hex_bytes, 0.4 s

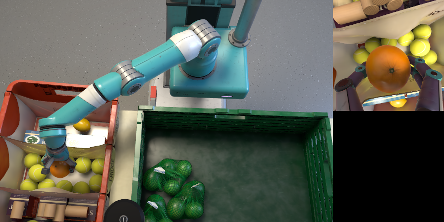R -356 1120 236, -14 94 -31, -97 -6 25, 63, tips 0 -40 122, 10 37 123, -10 37 123. Camera 1875, 1 93 37, 100 -1 0

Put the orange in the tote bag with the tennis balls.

7997F09258008008008B9800800800800800800800800800
